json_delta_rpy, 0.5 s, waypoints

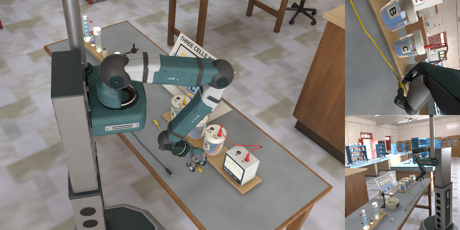R 379 -48 49, 22 -43 -88, 90 43 2, 2, tips 18 34 106, 19 57 107, 6 45 63. Base. Camera -8 -966 1293, 19 70 -69, 97 -22 5

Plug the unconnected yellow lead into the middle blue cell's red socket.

{"arm": {"position": {"x": 27.7, "y": 21.2, "z": 89.8}, "rotation": {"roll": 21.5, "pitch": -4.9, "yaw": -18.2}, "grip": 0.00, "thumb": {"thumb_x": 0.5, "thumb_y": 8.0, "thumb_z": -4.5}, "index": {"index_x": 1.5, "index_y": -7.5, "index_z": -4.5}, "middle": {"middle_x": 0.0, "middle_y": -0.2, "middle_z": 0.1}}}
